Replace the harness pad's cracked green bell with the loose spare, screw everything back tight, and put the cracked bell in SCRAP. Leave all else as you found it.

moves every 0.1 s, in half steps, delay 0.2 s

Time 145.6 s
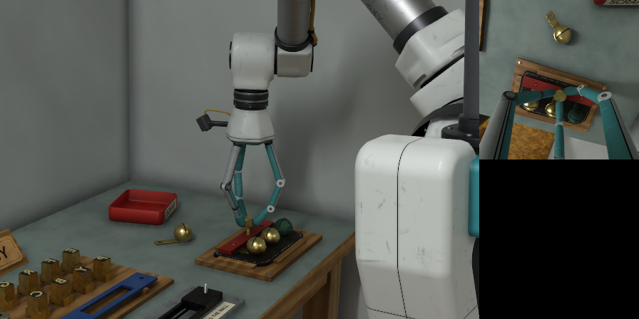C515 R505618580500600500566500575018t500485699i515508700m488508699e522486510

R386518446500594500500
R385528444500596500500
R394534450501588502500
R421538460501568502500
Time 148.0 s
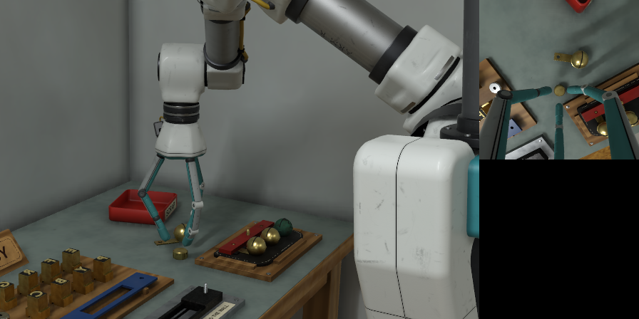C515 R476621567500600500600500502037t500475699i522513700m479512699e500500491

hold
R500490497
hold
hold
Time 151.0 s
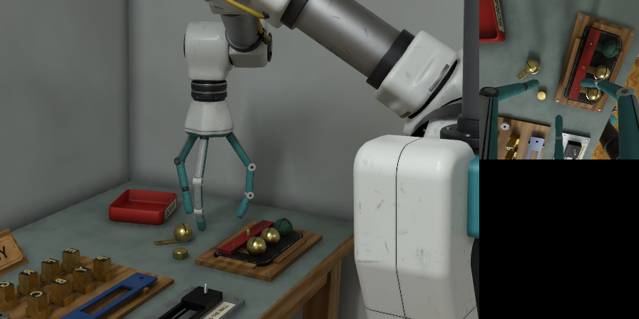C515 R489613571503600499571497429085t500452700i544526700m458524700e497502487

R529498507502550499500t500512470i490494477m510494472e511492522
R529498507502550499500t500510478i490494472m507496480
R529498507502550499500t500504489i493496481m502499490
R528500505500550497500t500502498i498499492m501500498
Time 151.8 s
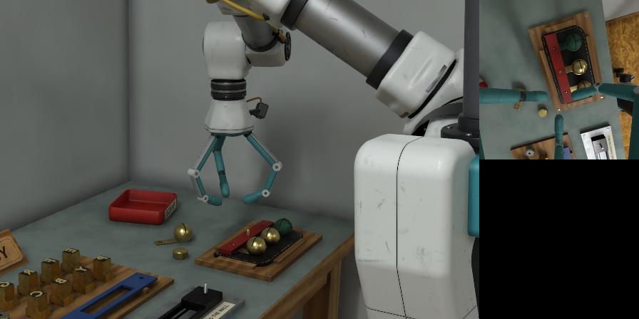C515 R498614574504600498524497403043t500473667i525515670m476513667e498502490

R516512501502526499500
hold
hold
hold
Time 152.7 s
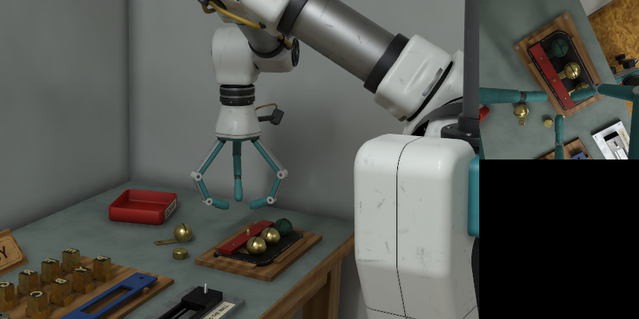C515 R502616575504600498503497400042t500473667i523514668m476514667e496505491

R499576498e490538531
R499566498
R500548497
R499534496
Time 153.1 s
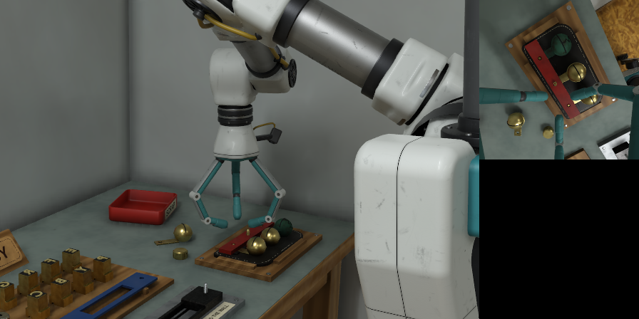C515 R501626575505600498503498400042t500473667i523514668m476514667e494510494

R502520496
hold
hold
R500500497i501500500
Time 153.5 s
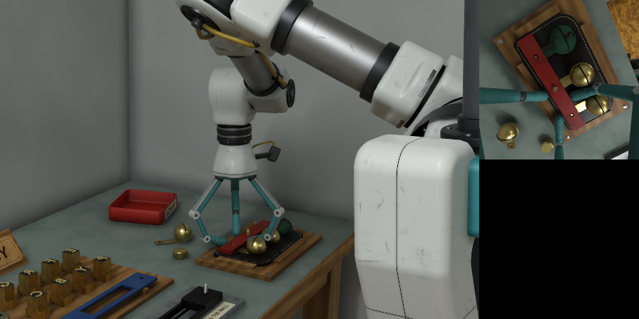C515 R501633575505600498503498400042t500473667i523514668m476514667e494513496

hold
Rt500500501i501500501
Rt500502501i498498501m502498500
Rt500504501i496497501m504497500
Rt500505500
Rt500501500i499500500m501500500
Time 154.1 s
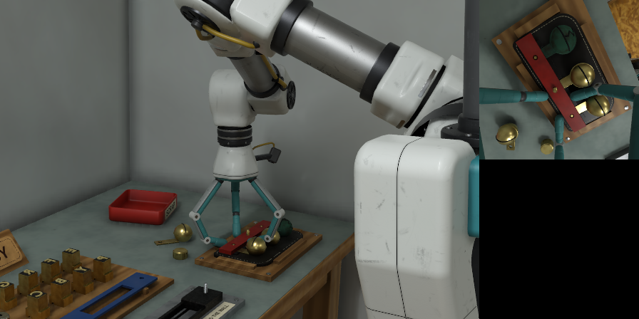C515 R501633575505600498502498400041t500473667i523514667m477514667e494513496

Rt500501498i497498498m502499498
Rt500503497i494497497m505497497
Rt500505497i493496497m506497497
hold
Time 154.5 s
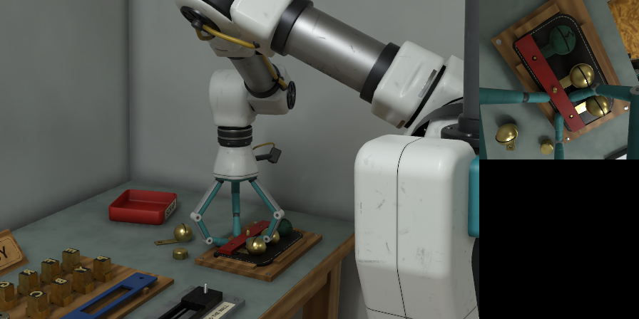C515 R502634575505600498502498400034t500477667i521512667m480511667e494513496

Rt500505499i492496498m505498499
Rt500503499i494496498m504499499
Rt500502500i495497499m502500500
Rt500501500
hold
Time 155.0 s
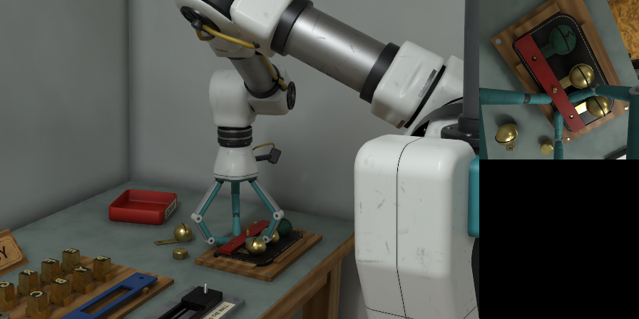C515 R501634575505600498503498400028t500480665i520511666m484508665e494513496

R500496497
R500488497
R500478497
R500468497
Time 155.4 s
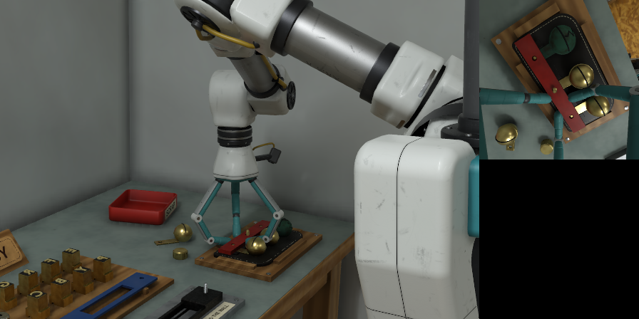C515 R501634575505600498503498400028t500480666i520512667m483509666e494513496

R499464498
R498462501499494498500
R495464506499484498500
R485472520497464495500
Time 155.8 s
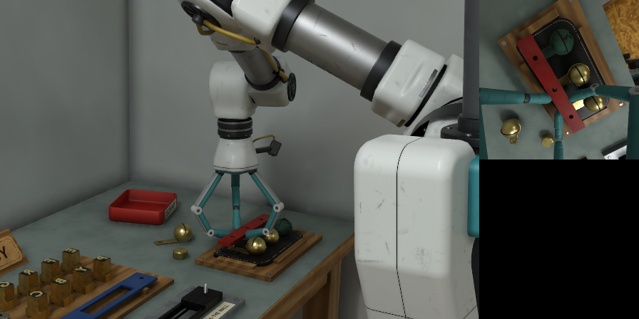C515 R501630575505600498503498400028t500480666i520512667m483509666e494512495

R476484532494442492500
R466500546490422490500
R461512552488410489500
R461520552488410489500t500502499
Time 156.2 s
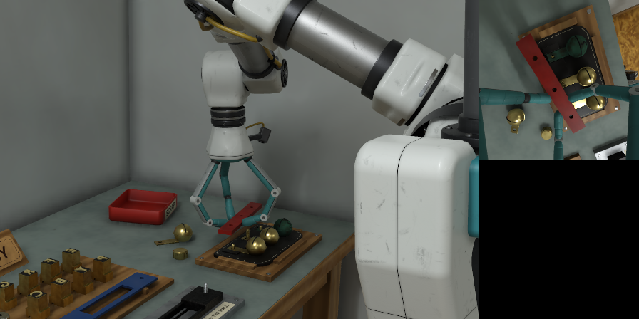C515 R499626579508600497523496403028t500480666i520512667m483509666e495511496

R466526546489418491500t500503498i494496497m503499498
R477530533491440494500i493496497m504499498
R485532520493462497500t500504498
R491530509497480500500t500501500i495497498m502501500
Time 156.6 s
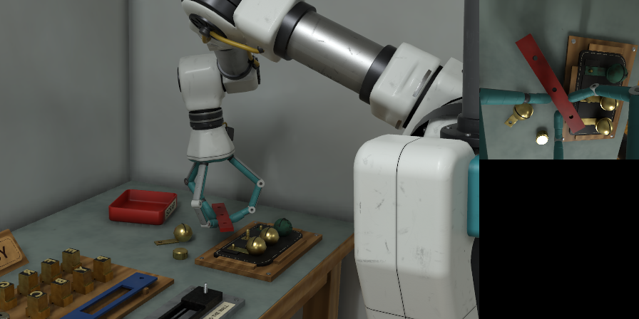C515 R494629587516599496564487424028t500480665i520512667m483508665e496516506

R496526501
R499516498
hold
hold
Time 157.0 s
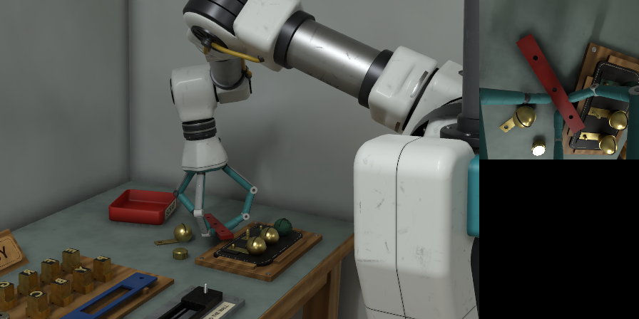C515 R492634589517598496572484433028t500480666i519512667m483508666e496520510

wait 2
Ri496497498
Rt500501500i499499500m501500500
Rt500499500i501500500m499500500
Rt500498500i501501500m499501500
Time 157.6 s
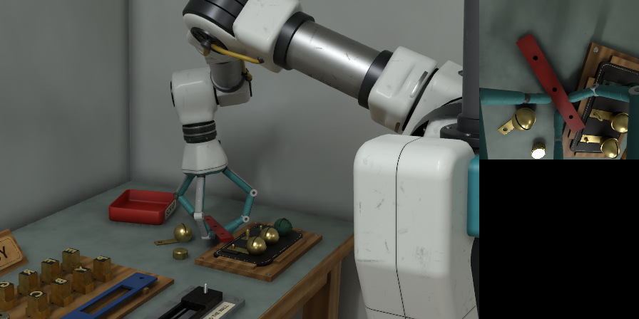C515 R492635589517598496572485433028t500480666i520512667m483508666e496521510

Rt500498500i501501500m498501500
Rt500497500i502501500m498502500
Rt500494500i504502499m494504500
Rt500493501i505502501m493505501
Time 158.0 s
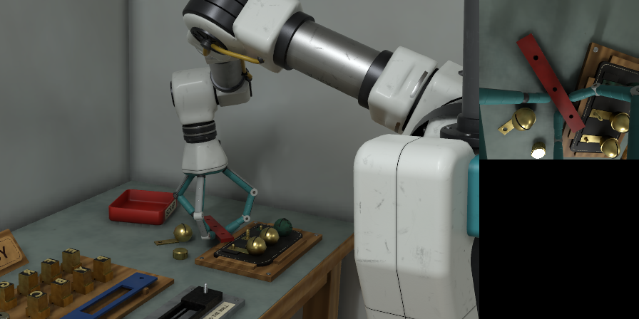C515 R492635589517598496572485433032t500478666i521513668m482509666e496521510

Ri503502500
Rm497503501
hold
hold
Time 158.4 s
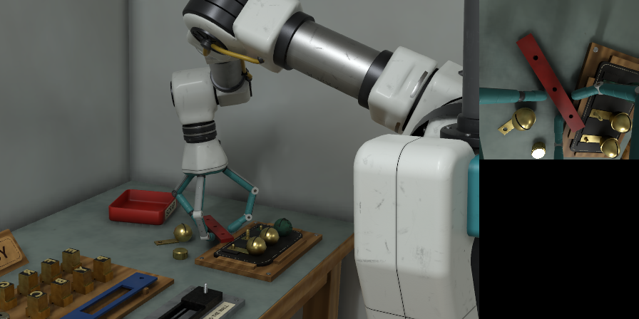C515 R492635589517598496572485433046t500471667i526515668m475514667e496521510

R500484497
R500466497
R500440497e509476499
R500422497e511468495
R500410497e515460494
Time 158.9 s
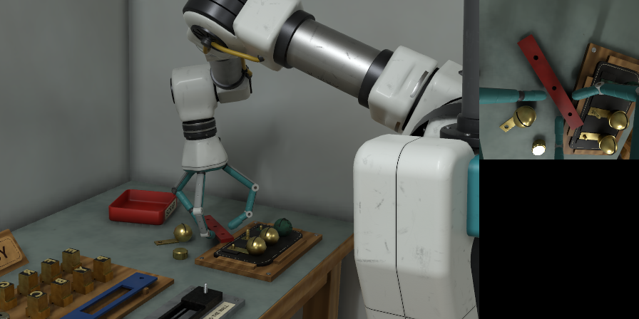C515 R492633589517598496572485433047t500470667i526515668m474515667e496520510

R502410496
R500422497
R500438497
R500462497
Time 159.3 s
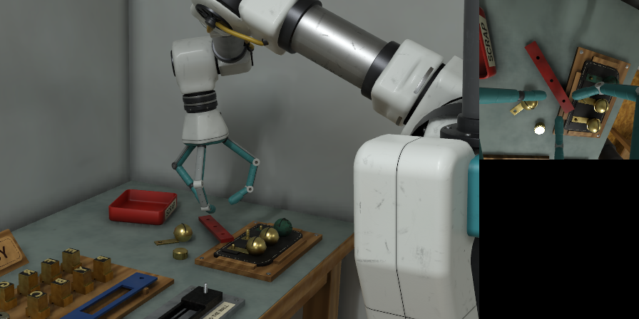C515 R492620589517599496573485433047t500470667i526515668m474515667e498514507

hold
hold
hold
hold
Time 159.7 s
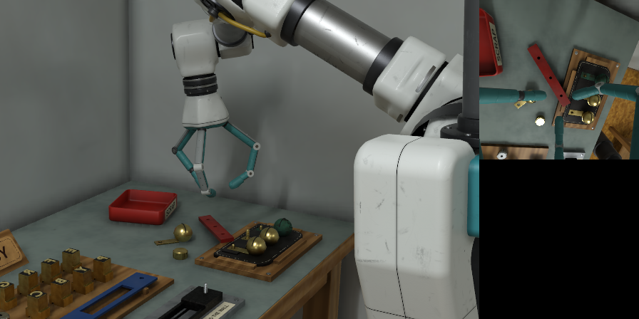C515 R492614589517599496572485433047t500470667i526515668m474515667e499510506

Rt500496504i502501503m498501504
Rt500482518i514508517m486508518
Rt500459529i535520529m466520529
Rt500447525i542524526m459524526
Rt500458512i534519513m466519513
Rt500480503i522512503m478513503
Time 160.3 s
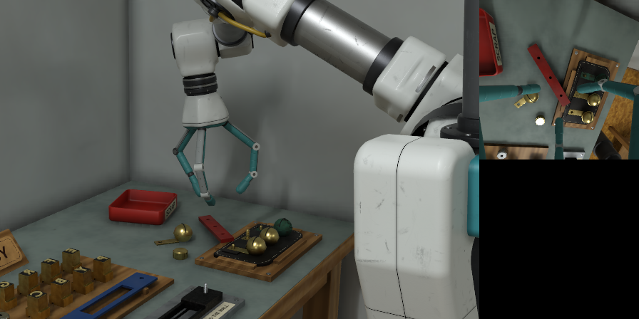C515 R492614589517598496572485433090t500447688i544526687m456525687e499510506

Rt500492500i511506500
hold
hold
R513496494503498508500t500506500i495497500m505497500
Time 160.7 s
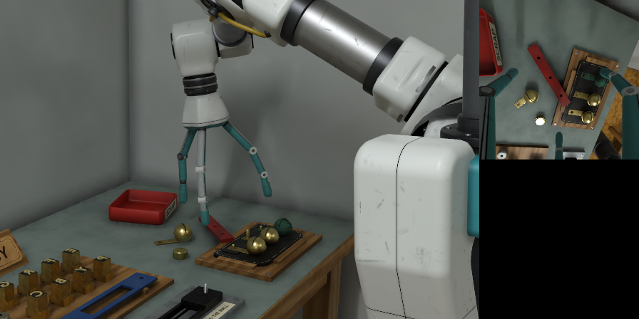C515 R492614589517598496572485433175t500404700i583548700m417548700e499510506

R526496492508496514500t500512500i490494500m510494500
R538494488509494520500t500511500i490494500m509494500
R544492486513492525500t500511500i490495500m509495500
R547494487512492528500t500511500i490495500m509495500
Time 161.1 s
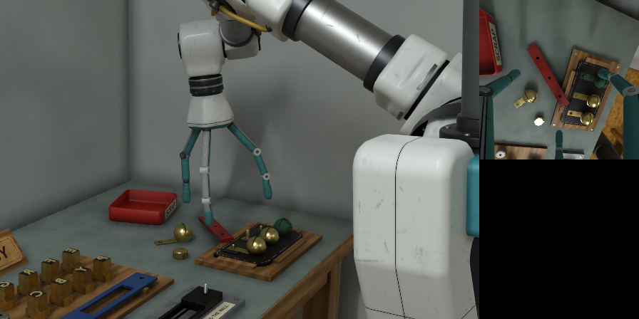C515 R494614589513599498574489433161t500413700i575543700m425543700e500508505

R550496487514492527500t500511500i490495500m509495500
R551496486514492527500t500511500i490494500m509495500
R550496484514492527500t500511500i490494500m509495500
R550496484514492527500t500511500i490494500m509495500
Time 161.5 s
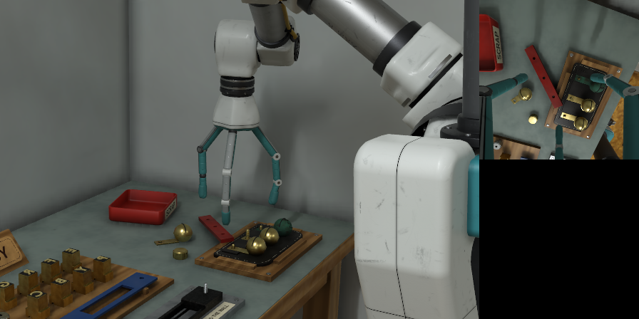C515 R500614588498600505577505436133t500427700i563537700m436537700e506497503

R550498484514492527500t500511500i490494500m509495500e585436524
R550498484514492527500t500511500i490494500m509494500e577448522
R548498486517492527500t500511500i490494500m509494500e565460520
R548498486517492527500t500511500i490494500m510494500e554470518
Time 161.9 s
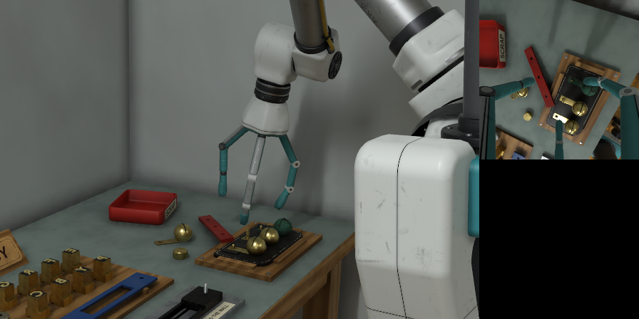C515 R507613586483598512578521441104t500442700i550529700m448530700e518486504

R550500484517492525500t500512500i490494500m510495500e540482518
R550500484517492525500t500512500i490494500m510494500e524494520
R550500487517492525500t500512500i490494500m511494500e505508521
R548500488518492526500t500513500i489494500m511494500e493518525
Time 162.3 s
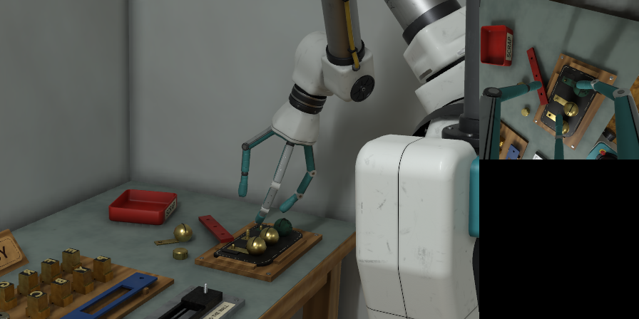C515 R513613585468593519576537447075t500457700i537521700m460523700e528479506

R548500488518492526500t500506500i490495500m511494500e484530533
R548502488518492526500t500506500i495497500m505497500e485536542
R546502489518492526500i497498500m505497500e498534553
R546504489520494525500t500506499i495497499m505497499e505538560
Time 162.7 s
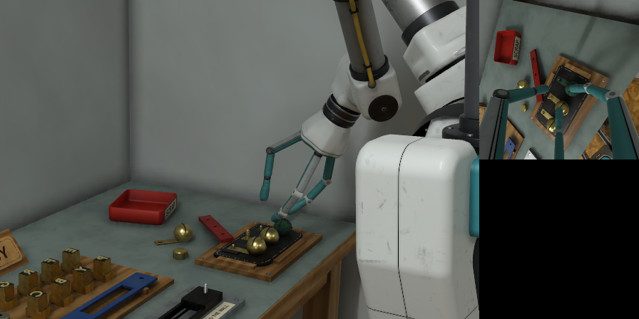C515 R520613583454585525572552454046t500470700i524514700m473515700e528481509

R545504491520494525500t500501500i499499500m503498500e505544567
R540510491520494525500e501558575
R533514494517494525500e496568578
R516520501513496518500i501501500e479576564
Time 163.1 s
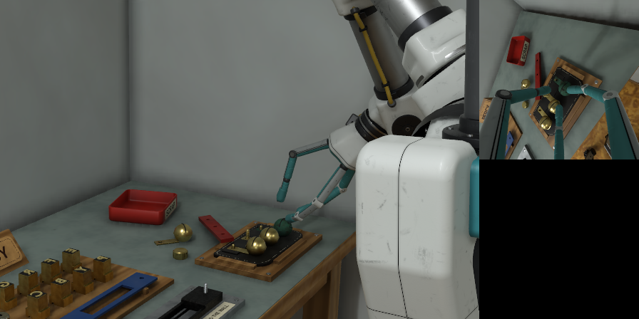C515 R526614583442575531565566462037t500475700i521512699m478513700e527486516

R499524506508498511500e461576542
R491520504e462558522
hold
hold
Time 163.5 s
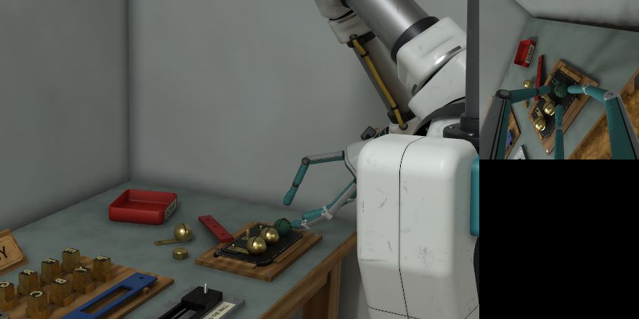C515 R528617584435567534559574468039t500474700i523513700m477513700e524496526

hold
hold
hold
hold
R491508504e479528505
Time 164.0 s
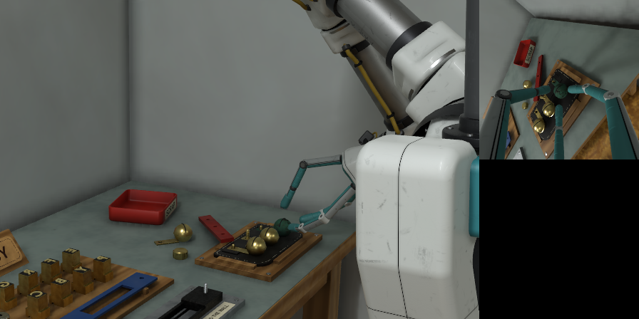C515 R527618584434567535559574469039t500474700i523513700m477513700e521500526

R480520509e459552504
R472530512e442572501
R472530512500502500500e443578499
R481520508e457558498
hold
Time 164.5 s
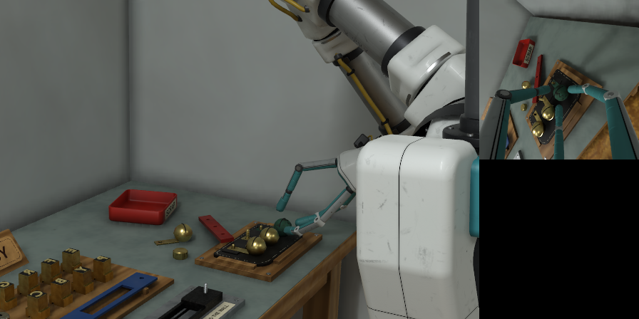C515 R525620585434567535559574469039t500474700i523513700m477513700e516506526

hold
hold
hold
Rt500504500i498498500m503498500
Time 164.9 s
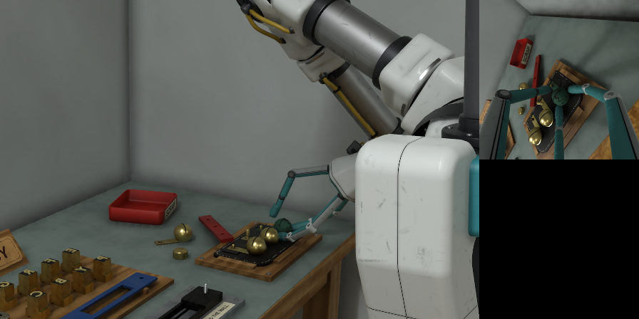C515 R522623587435567535559574468039t500474700i523513700m477513700e511512525

Rt500506500i496497500m505497500
Rt500506500i496497500m505497500
Rt500506500i495498500m505497500
Rt500506500i499500500m501500500
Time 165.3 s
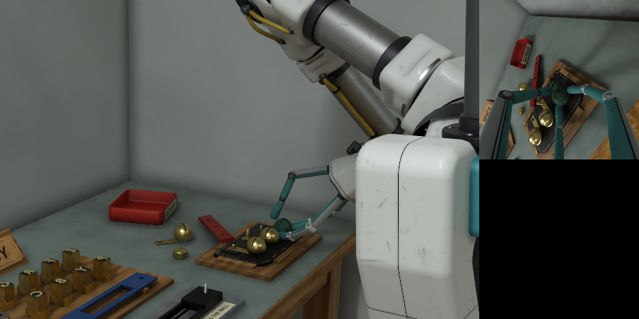C515 R522623587435567535559574468032t500479700i520511700m480511700e511513525

Rt500503499i496498499m505498498
Rt500507497i489494496m512493496
Rt500512495i482490493m518489493
Rt500514495i480489493m520488493
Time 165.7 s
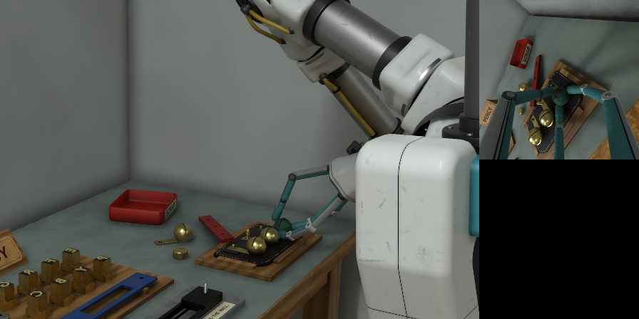C515 R522623587435567535559574468029t500482700i520511700m481511700e511512525

Rm520489493
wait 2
R500484497m519490493e488512494
R500472497e469520480
R493458500500502500500e460524467
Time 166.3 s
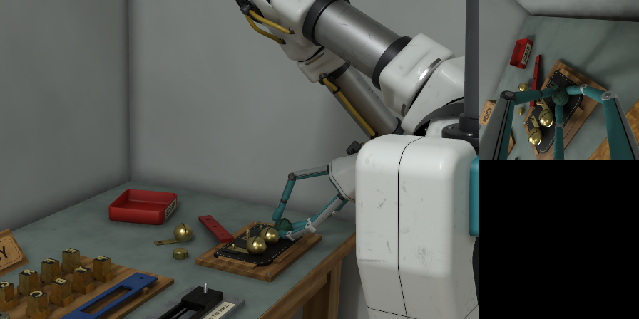C515 R522623587435567535559574468026t500483699i519511699m482510700e511513525

R479454505499506498500e452524453
R449456518495516496500e443510425
R418462533490526492500e445490404
R384470550488538489500e448476385
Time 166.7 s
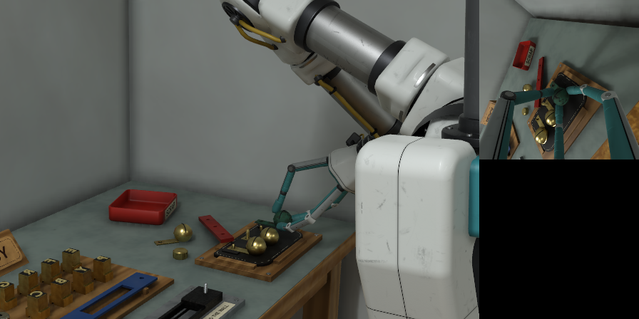C515 R521619587435567536559574467026t500483699i519511699m482510700e505515520

R360474562485546489500e451476378
R346480566486554488500e458488385
R341484570488558489500e465500405
R337486570491558491500e475504430
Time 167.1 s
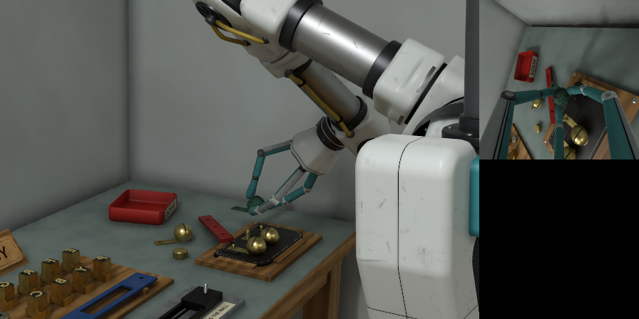C515 R507615594445573541556568453026t500483699i519511699m482510700e497512504

R340490571494558492500e485506462
R345490567498558494500e491512487
R351492566501556494500t500512496i481490493m520490492
R366492560503550498500
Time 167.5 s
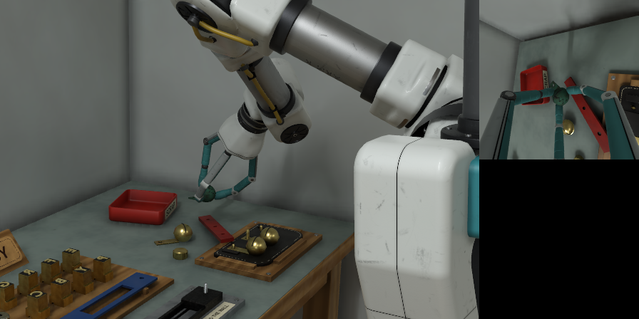C515 R483614606463579549543561433026t500483699i519511699m482510700e492512491

R383494553507544500500
R401496547508536501500e487554541
R423504537506530501500e477576526
R442512526506522501500
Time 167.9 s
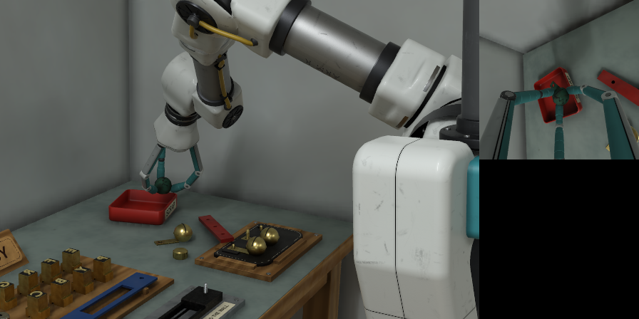C515 R462614617481580557524560424026t500483699i519511699m483510699e493513494

R466512514503514500500
hold
hold
hold
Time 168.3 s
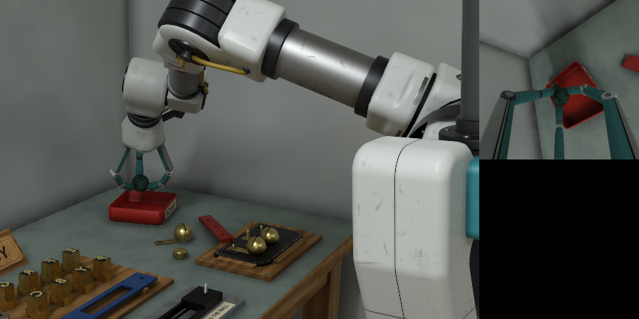C515 R452616622489578561514562423026t500483699i519511699m483510699e489524496

hold
hold
R504508495501502502500
R505520494m520491493
R505534494
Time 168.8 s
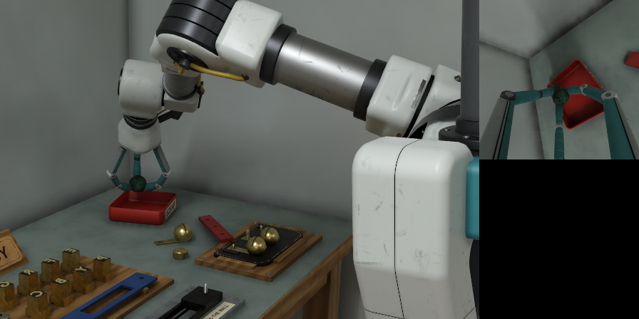C515 R451616623489578562513563423026t500483699i519511699m483510699e489525496

R504538495500502500500
R505534497
R502528496
hold
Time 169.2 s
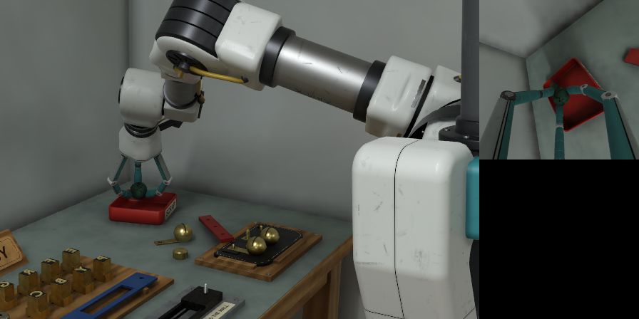C515 R452620623489578562512563423026t500483699i519511699m483511699e489526497

hold
hold
Rt500511497i480491493
R502498496
